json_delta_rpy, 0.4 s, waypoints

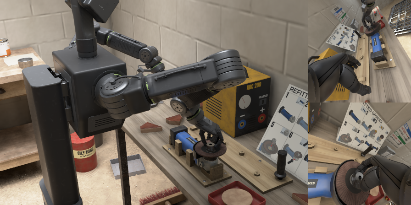R 420 -155 125, 0 1 -100, 82 -58 -1, 19, tips 13 24 104, 20 52 105, 6 58 105, -8 36 47, -18 35 43. L 437 192 180, 0 0 -100, -50 87 0, 62, tips 13 -2 104, 17 -76 105, 3 -77 105, -10 -77 102, -23 -76 91. Base. Camera -284 -1181 856, 39 82 -41, 89 -45 -5

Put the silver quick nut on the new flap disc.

{"right": {"position": {"x": 0.5, "y": -0.7, "z": 0.5}, "rotation": {"roll": -1.1, "pitch": -0.3, "yaw": -30.8}, "grip": 0.05, "thumb": {"thumb_x": 3.2, "thumb_y": 18.8, "thumb_z": -6.5}, "index": {"index_x": -1.8, "index_y": -8.3, "index_z": -2.8}, "middle": {"middle_x": -1.0, "middle_y": -13.3, "middle_z": -3.9}, "ring": {"ring_x": -0.2, "ring_y": -0.7, "ring_z": 0.6}, "little": {"little_x": 0.3, "little_y": 0.0, "little_z": 0.0}}, "left": {"position": {"x": 0.2, "y": 0.5, "z": -0.1}, "rotation": {"roll": -0.1, "pitch": 0.0, "yaw": 0.0}, "thumb": {"thumb_x": 0.0, "thumb_y": 0.1, "thumb_z": 0.0}, "index": {"index_x": 0.0, "index_y": -0.1, "index_z": 0.0}, "ring": {"ring_x": 0.0, "ring_y": -0.2, "ring_z": 0.0}, "little": {"little_x": -0.4, "little_y": -1.9, "little_z": -0.8}}, "base": {"forward": -0.1, "left": -0.1, "turn_left": 0.0}}
